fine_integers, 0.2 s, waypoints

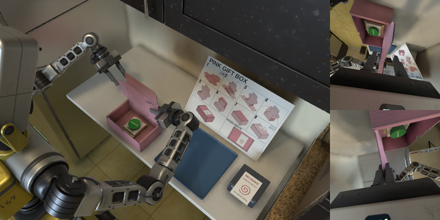R 532 -79 961, -1 91 -42, -100 -2 -3, 7. L 530 116 1013, 5 -71 -70, 100 3 4, 46. Base. Camera 42 -587 1904, 44 40 -80, 67 -75 0
53170,-7884,96053,-15521,14892,9567,682,52951,11552,101262,17306,17488,-6872,4557,0,0,0

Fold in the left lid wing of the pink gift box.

53187,-7921,96051,-15506,14886,9529,121,54843,14285,102429,16978,17126,-7363,4557,-13,-2,-1
